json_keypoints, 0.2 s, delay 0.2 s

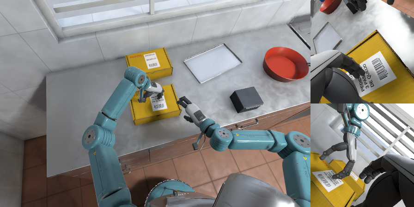R 492 58 1057, 49 33 -81, 67 45 59, 64, tips 15 7 125, 21 86 126, 4 86 126. L 569 209 1003, -9 18 -98, -44 87 20, 66, tips 15 -8 125, 20 -86 126, 4 -92 126. Base. Camera 156 176 1777, 45 1 -89, 6 -100 1
{"right": {"points": [433.1, 18.4, 1153.6, 463.7, 39.0, 1032.0, 519.7, 76.8, 1081.3], "thumb": [15.1, 7.4, 124.7], "index": [21.0, 86.2, 125.6], "middle": [4.4, 86.0, 125.6]}, "left": {"points": [579.1, 187.0, 1121.1, 549.7, 246.3, 1012.1, 587.9, 170.9, 994.9], "thumb": [14.6, -7.8, 124.7], "index": [20.3, -86.2, 125.6], "middle": [3.9, -91.7, 126.1]}, "base": [0.0, 0.0, 0.000]}

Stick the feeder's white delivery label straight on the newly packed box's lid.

{"right": {"points": [430.2, 7.8, 1161.8, 450.1, 21.1, 1030.7, 527.8, 73.4, 1099.1], "thumb": [15.1, -11.6, 123.3], "index": [21.1, 104.8, 124.2], "middle": [4.4, 105.4, 125.2]}, "left": {"points": [540.3, 173.9, 1109.4, 509.7, 232.5, 1001.0, 546.8, 160.5, 983.3], "thumb": [14.7, -7.9, 124.8], "index": [21.0, -85.5, 125.7], "middle": [4.1, -85.9, 125.3]}, "base": [-0.2, 0.0, 0.000]}
